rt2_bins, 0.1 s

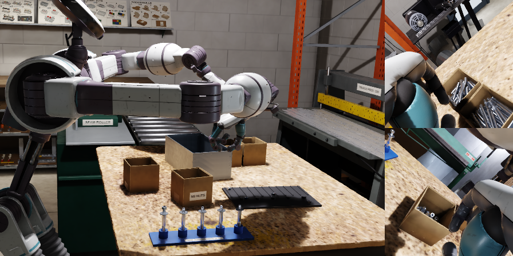R 613 -15 160, -14 5 -99, -92 -36 11, 8, tips 24 38 133, 26 79 135, 9 54 93. L 617 422 222, 0 0 -100, -100 0 0, 8, tips 24 -38 133, 26 -79 136, 9 -54 93. Base. Camera 481 -1726 615, 1 98 -21, 100 0 4

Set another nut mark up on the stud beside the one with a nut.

0 132 137 117 128 130 147 237 128 128 128 128 128 128 128 128 128 128 128 128 128 128 128 239 128 128 128 128 128 128 128 128 128 128 128 128
